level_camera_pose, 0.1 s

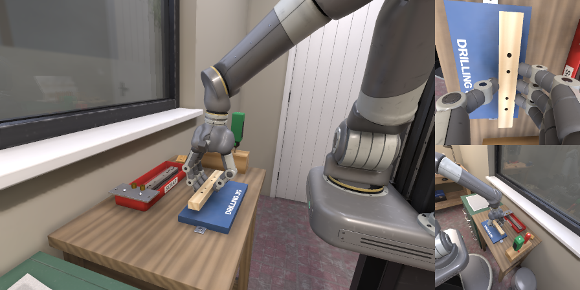R -10 290 577, -6 100 3, -95 -7 32, 24, tips 0 -25 175, 30 23 178, 0 23 178, -30 23 178. Camera 1200, 1 29 96, 100 -5 0
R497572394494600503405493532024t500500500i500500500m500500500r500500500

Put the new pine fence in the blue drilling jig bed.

R498574395494600503405493532009t500520492i500488496m500489497r500488496
